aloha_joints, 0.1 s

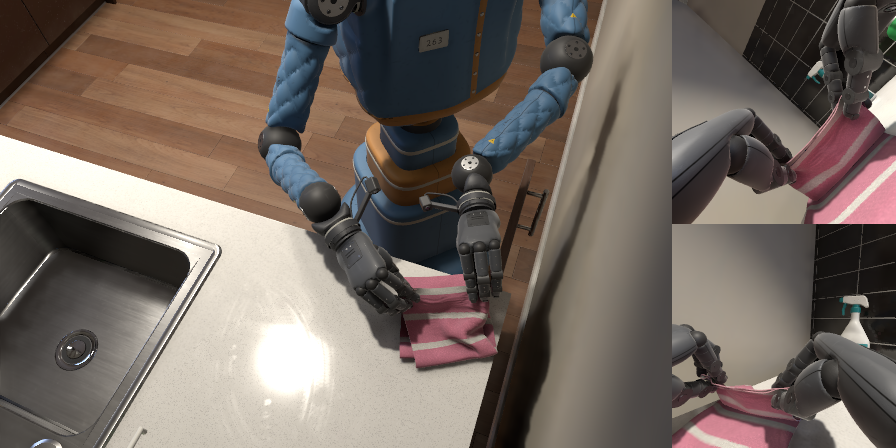R joints 18 31 6 106 44 -41 28, 620 -344 981, 60 49 -63, 80 -34 50, 0, tips 16 35 124, 24 48 124, 6 49 125, -13 48 120. L joints 74 -18 -92 51 -27 -47 93, 658 -240 980, 77 -23 -60, -51 36 -78, 0, tips 16 -36 125, 24 -50 125, 6 -51 125, -13 -48 121. Torso joints 342. Camera 990 -549 1817, -55 15 -82, 38 92 -8
[1.297, -0.309, -1.602, 0.886, -0.475, -0.828, 1.626, 0.00, 0.016, -0.036, 0.125, 0.024, -0.050, 0.125, 0.006, -0.051, 0.125, -0.013, -0.048, 0.121, 0.314, 0.536, 0.101, 1.853, 0.766, -0.721, 0.483, 0.00, 0.016, 0.035, 0.124, 0.024, 0.048, 0.124, 0.006, 0.049, 0.125, -0.013, 0.048, 0.120, 0.342]

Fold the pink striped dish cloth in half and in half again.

[1.249, -0.339, -1.601, 0.906, -0.461, -0.979, 1.579, 0.00, 0.018, -0.052, 0.120, 0.023, -0.041, 0.121, 0.006, -0.048, 0.123, -0.013, -0.047, 0.120, 0.222, 0.531, 0.106, 1.883, 0.799, -0.617, 0.423, 0.00, 0.018, 0.051, 0.120, 0.023, 0.042, 0.122, 0.006, 0.044, 0.123, -0.013, 0.047, 0.120, 0.343]
